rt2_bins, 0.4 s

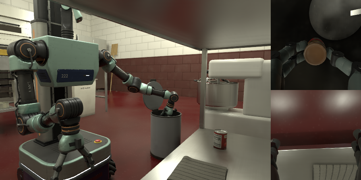R 423 -238 320, 5 0 -100, 0 100 0, 126, tips 0 -75 146, 12 74 147, -12 74 147. L 312 674 268, -35 1 -94, 80 -51 -31, 30, tips 0 24 145, 12 -22 146, -12 -23 147. Camera 943 -580 676, -59 80 -10, 81 59 0

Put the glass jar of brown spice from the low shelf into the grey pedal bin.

0 128 128 128 128 128 128 0 128 128 128 128 128 128 128 128 128 135 135 63 136 89 114 225 128 128 128 128 128 128 128 128 128
